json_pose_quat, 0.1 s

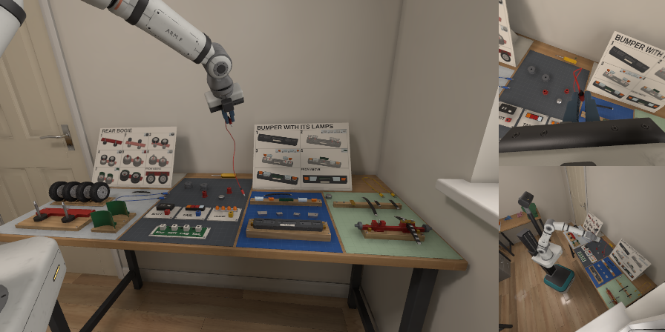R 670 338 328, 35 56 -75, 94 -25 24, 9. Base. Camera 366 -408 425, 42 85 -32, 89 -46 -4
{"arm": {"position": [0.670, 0.338, 0.328], "rotation": [0.109, -0.718, -0.601, -0.333], "gripper": 0.009}, "base": [0.000, 0.000, 0.000]}

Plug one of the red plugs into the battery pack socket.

{"arm": {"position": [0.629, 0.343, 0.291], "rotation": [0.134, -0.714, -0.587, -0.356], "gripper": 0.000}}
